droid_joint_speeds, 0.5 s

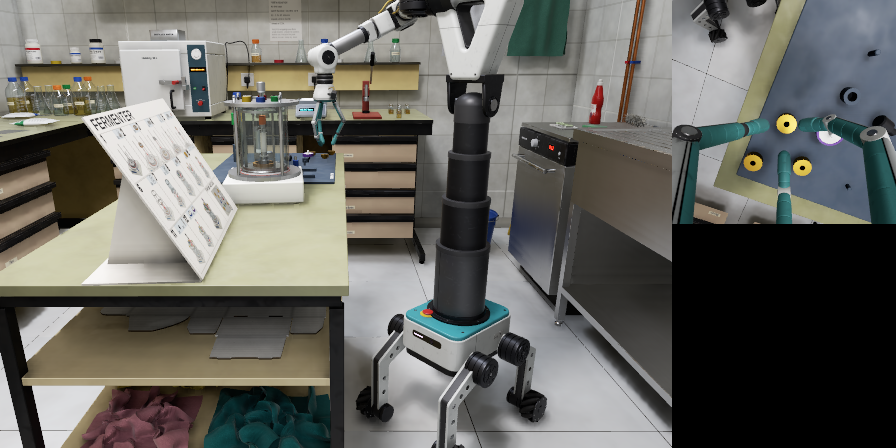R joints 91 134 -117 115 -103 66 -149, 93 -560 888, 0 0 -100, 68 -73 0, 38, tips 0 -26 199, 22 13 199, -21 13 199. Torso joints 459. Base. Camera 1223 870 1157, -61 -74 -30, -77 64 0

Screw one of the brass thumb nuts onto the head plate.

[0.06, -0.07, -0.17, -0.09, -0.06, -0.11, 0.00, 0.78, 0.000, 0.000, 0.000, 0.000, 0.000, 0.000, 0.000, 0.000, 0.000, -0.005, 0.000, 0.000, 0.000]
